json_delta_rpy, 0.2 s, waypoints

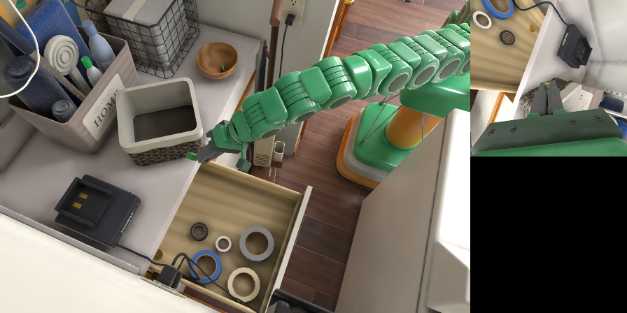R 667 773 333, 60 37 -71, 51 50 70, 7. Camera 424 1092 1104, 19 -41 -89, -92 -38 -3

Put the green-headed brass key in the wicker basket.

{"arm": {"position": {"x": 13.6, "y": -7.7, "z": 20.6}, "rotation": {"roll": 5.5, "pitch": 4.3, "yaw": -6.1}, "grip": 0.05}}
